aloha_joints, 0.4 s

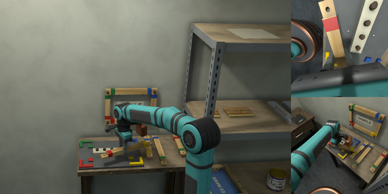R joints -44 -2 110 0 71 94, 469 390 878, 0 -1 -100, 77 64 0, 29. Base. Camera -1076 93 1882, 91 11 -40, 15 -99 5
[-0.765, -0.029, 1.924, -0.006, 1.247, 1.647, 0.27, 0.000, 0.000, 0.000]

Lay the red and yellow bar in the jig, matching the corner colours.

[-0.904, 0.016, 1.891, 0.000, 1.235, 2.145, 0.00, 0.000, 0.000, 0.000]
